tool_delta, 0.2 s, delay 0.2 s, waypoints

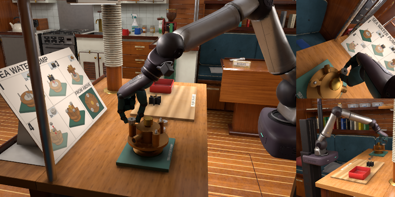R -46 320 665, 2 100 1, -99 2 -13, 8, tips 16 31 124, 15 64 125, 7 44 66, -10 40 59, -21 40 53. Base. Camera 432, 0 36 93, 100 -1 0

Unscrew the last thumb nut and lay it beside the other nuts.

R499500501498500439492t499513496i502486496m500500497r500501499l500501498 B500500500
